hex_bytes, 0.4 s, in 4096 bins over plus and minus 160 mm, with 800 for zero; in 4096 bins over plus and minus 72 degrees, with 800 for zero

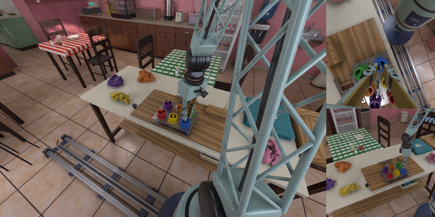R 142 556 508, 0 100 -1, -85 0 -53, 22. Base. Head -22 44. Camera 700, 0 70 71, 100 0 0

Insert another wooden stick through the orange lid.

8047FC75B800800800DFF800800800800800
